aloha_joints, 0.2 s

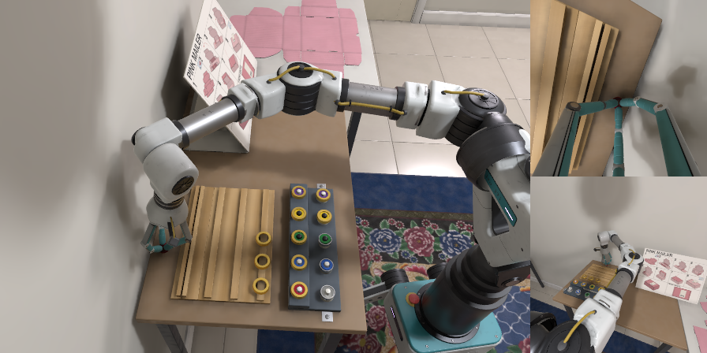R joints 107 24 -86 57 -100 85 -124, 808 -120 18, 22 -4 -97, 90 -37 22, 6, tips 0 -9 199, 9 5 200, -8 5 199. Torso joints 164. Camera 651 394 907, -10 -61 -79, -99 14 2
[1.865, 0.418, -1.506, 1.003, -1.752, 1.489, -2.171, 0.03, 0.000, -0.009, 0.199, 0.009, 0.005, 0.200, -0.008, 0.005, 0.199, 0.164]

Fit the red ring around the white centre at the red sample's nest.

[1.864, 0.456, -1.507, 1.056, -1.751, 1.492, -2.156, 0.04, 0.000, -0.011, 0.200, 0.009, 0.005, 0.200, -0.009, 0.005, 0.199, 0.164]
